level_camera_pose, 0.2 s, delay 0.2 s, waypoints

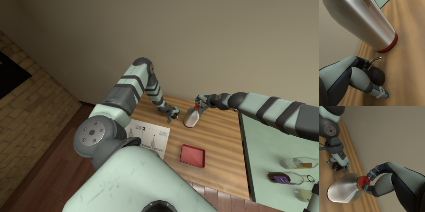R 232 530 336, 0 100 0, -17 0 99, 21, tips 13 23 104, 20 56 105, 5 57 105, -8 34 55. L 114 748 382, 0 100 -1, -89 -1 -45, 80, tips 12 6 104, 18 -87 105, 3 -86 105, -11 -85 102. Base. Head 40 58. Camera 774, 0 85 53, 100 0 0
R558632334500600500483500599021t500500500i500500500m500500500r500500500 L528687346500600499411499455080t500500500i500500500m500500500r500500500 B500500500 E500500

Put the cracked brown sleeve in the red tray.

R558633334500600500484500599010t500505500i500493500m500492500r500500501 L528687346500600500411500455080 B500499500 E499500
